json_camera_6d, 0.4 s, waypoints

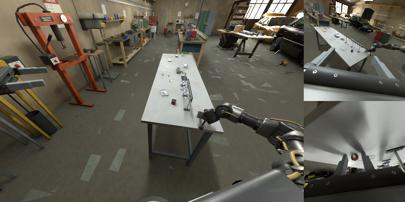R 402 125 794, 27 17 95, -92 -26 31, 39. L -394 -89 361, 82 -25 52, 56 54 -63, 110. Base. Camera 625, 0 -76 -65
{"right": {"position": [0.402, 0.125, 0.794], "rotation": [-0.299, 0.950, -0.085, -0.915, -0.261, 0.307], "gripper": 0.039}, "left": {"position": [-0.394, -0.089, 0.361], "rotation": [0.122, -0.805, -0.581, 0.564, 0.538, -0.627], "gripper": 0.110}, "base": [0.000, 0.000, 0.000]}

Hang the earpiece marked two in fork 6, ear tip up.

{"right": {"position": [0.402, 0.125, 0.795], "rotation": [-0.298, 0.951, -0.084, -0.916, -0.260, 0.305], "gripper": 0.033}, "left": {"position": [-0.394, -0.089, 0.361], "rotation": [0.122, -0.805, -0.581, 0.564, 0.538, -0.627], "gripper": 0.110}, "base": [0.000, 0.000, 0.000]}
